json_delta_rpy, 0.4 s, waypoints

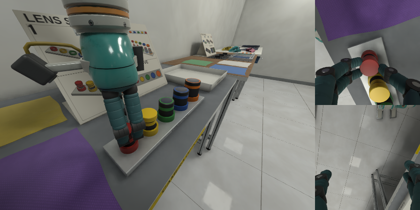R 412 -295 255, 1 0 -100, 0 100 0, 126, tips 0 -75 146, 12 74 147, -12 74 147. L 306 135 68, 1 -1 -100, 67 74 0, 26, tips 0 27 145, 12 -16 146, -12 -16 146. Base. Head 20 32. Camera 189 31 210, 80 29 -53, 34 -94 0

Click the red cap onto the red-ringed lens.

{"right": {"position": {"x": 0.1, "y": 0.0, "z": -0.2}}, "left": {"position": {"x": 0.1, "y": -0.2, "z": -5.8}, "grip": 0.09, "thumb": {"thumb_x": 0.0, "thumb_y": -21.7, "thumb_z": -7.4}, "index": {"index_x": 0.0, "index_y": 16.4, "index_z": -6.5}, "middle": {"middle_x": 0.0, "middle_y": 16.3, "middle_z": -6.5}}, "head": {"pan": -0.1, "tilt": 0.0}}
